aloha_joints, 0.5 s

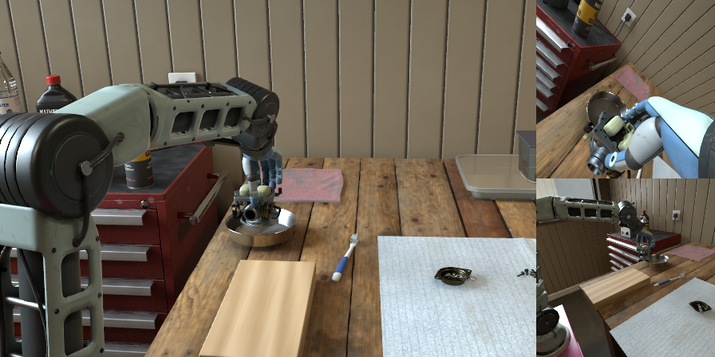R joints -20 5 -41 96 21 47 -30, 832 -207 146, 0 -1 -100, 100 1 0, 56, tips 13 7 105, 17 74 106, 3 78 105, -10 73 102, -24 73 92. Camera -267 -422 561, 93 16 -33, 16 -99 -5
[-0.356, 0.087, -0.718, 1.671, 0.359, 0.812, -0.527, 0.70, 0.013, 0.007, 0.105, 0.017, 0.074, 0.106, 0.003, 0.078, 0.105, -0.010, 0.073, 0.102, -0.024, 0.073, 0.092]

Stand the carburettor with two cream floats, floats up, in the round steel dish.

[-0.301, 0.330, -0.708, 1.436, 0.529, 0.865, -0.553, 0.52, 0.013, 0.033, 0.100, 0.017, 0.063, 0.105, 0.004, 0.064, 0.104, -0.010, 0.070, 0.102, -0.024, 0.073, 0.092]
